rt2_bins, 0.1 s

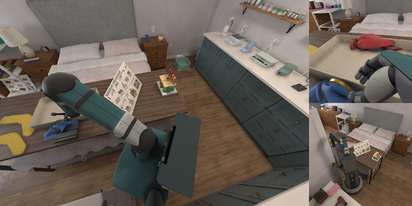R 713 0 955, 48 52 -71, 64 -76 -12, 28, tips 15 25 124, 21 68 125, 4 68 125. Base. Head -70 55. Camera -35 105 1648, 20 -54 -82, -94 -34 0

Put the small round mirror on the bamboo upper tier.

0 130 129 127 128 128 130 182 128 128 128 128 128 128 128 128 128 128 128 128 128 128
